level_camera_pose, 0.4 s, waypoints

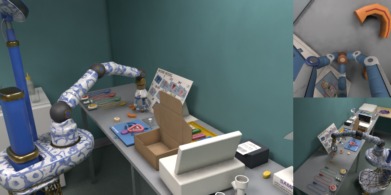R -68 744 1837, 1 100 0, -74 0 68, 22, tips 0 -19 147, 18 10 147, -15 9 147. Base. Camera 1657, -2 34 94, 100 5 0
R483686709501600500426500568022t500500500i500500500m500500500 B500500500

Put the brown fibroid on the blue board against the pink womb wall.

R483683709501600500426500568006t500509496i488493494m512493493
